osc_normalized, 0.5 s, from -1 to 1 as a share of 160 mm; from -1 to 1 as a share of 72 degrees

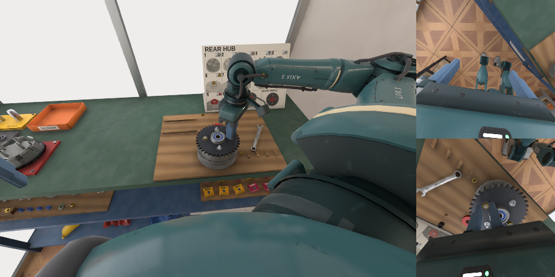R 338 -339 123, 0 0 -100, -35 94 0, 18. L 377 177 261, 0 0 -100, 0 -100 0, 110. Base. Head -38 47. Camera 92 -49 487, 54 -42 -73, -61 -79 0

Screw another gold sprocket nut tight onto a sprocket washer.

[0.000, 0.000, -0.002, -0.001, 0.000, 0.821, 0.67, 0.000, 0.000, 0.000, 0.000, 0.000, 0.000, -1.00, 0.000, 0.000, 0.000, 0.000, 0.000]
